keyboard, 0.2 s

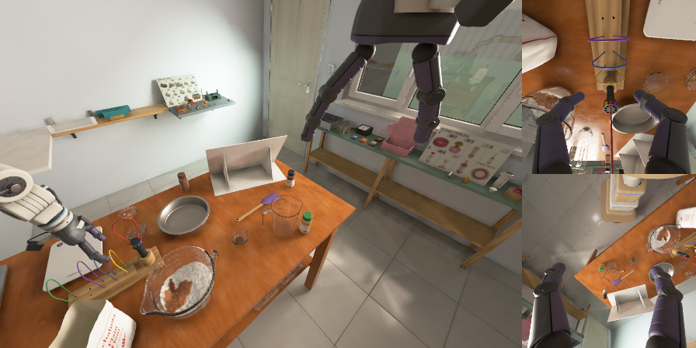R 135 110 230, 0 100 0, -100 0 3, 126, tips 0 -74 146, 0 74 147. L -481 540 324, 15 98 12, -65 1 76, 75, tips 0 46 146, 0 -46 147. Base. Head 1 38. Camera 724, 0 62 79, 100 0 0

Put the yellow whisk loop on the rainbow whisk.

L> f15 w1 x1
